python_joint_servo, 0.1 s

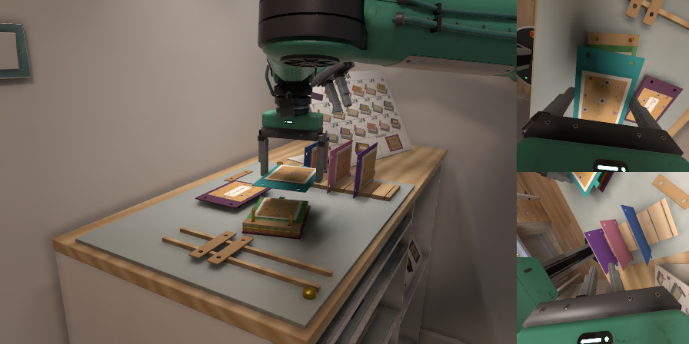R joints 98 15 -94 80 -53 94 -10, 541 25 206, -48 15 -87, 84 -20 -50, 22. L joints 101 57 -108 115 91 -79 -17, 520 278 98, 0 0 -100, 96 27 0, 104. Torso joints 637. Base. Camera 94 936 335, 59 -76 -29, -79 -61 0
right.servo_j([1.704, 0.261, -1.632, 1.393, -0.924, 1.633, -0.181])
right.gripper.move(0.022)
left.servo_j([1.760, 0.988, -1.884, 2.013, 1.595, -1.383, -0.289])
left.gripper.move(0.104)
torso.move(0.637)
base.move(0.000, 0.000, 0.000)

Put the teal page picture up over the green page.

right.servo_j([1.720, 0.254, -1.652, 1.410, -1.011, 1.615, -0.233])
left.servo_j([1.741, 0.983, -1.887, 1.968, 1.589, -1.378, -0.222])
left.gripper.move(0.098)
